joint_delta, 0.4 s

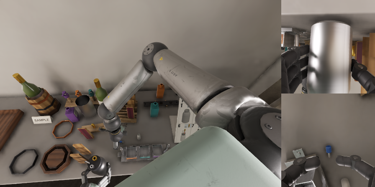R joints 87 10 -129 102 -52 -11 -144, 402 -55 45, 0 -1 -100, 80 -60 0, 24, tips 0 -22 129, 23 99 132, 0 20 130, -23 101 131. L joints -18 51 -64 118 32 -4 -74, 314 85 74, 73 -56 -40, 61 79 1, 67, tips 0 45 145, 23 -39 147, 0 -39 146, -23 -37 146. Torso joints 837. Base. Head -30 50. Camera 121 -37 780, 55 -32 -77, -50 -87 0

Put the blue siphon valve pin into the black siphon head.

R496499498496503498498501t500500500i500504496m500500500r500503497 L499501500502501500499485t500469495i500517497m500517498r500515498 B500500500
